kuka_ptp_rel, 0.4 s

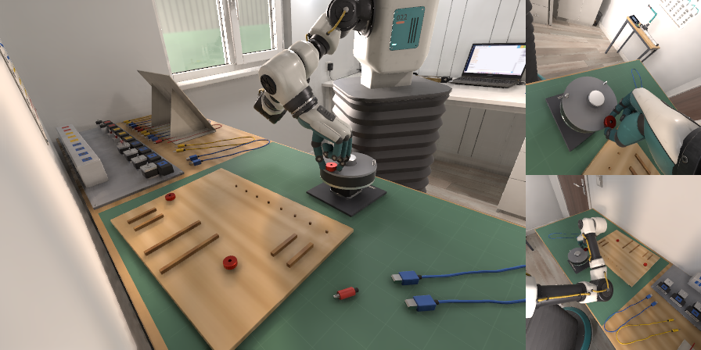R joints 20 44 112 78 -97 -39, 439 -300 106, -1 -1 -100, 39 92 -1, 10, tips 13 29 125, 15 64 126, 6 44 73, -10 40 65, -22 39 58. Torso joints 353. Base. Camera 975 -434 387, -88 -3 -48, 1 100 -9

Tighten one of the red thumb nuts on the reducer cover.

PTP_REL {A1 -9.67, A2 -5.31, A3 13.71, A4 -32.61, A5 5.18, A6 41.93}
GRIP(0.0)
SET_thumb({thumb_x 1.5, thumb_y 1.6, thumb_z -1.0})
SET_index({index_x 0.5, index_y -2.0, index_z -0.7})
SET_middle({middle_x 0.1, middle_y 0.2, middle_z -2.4})
SET_ring({ring_x 0.0, ring_y 0.0, ring_z -2.6})
SET_little({little_x 0.8, little_y 0.5, little_z -1.6})
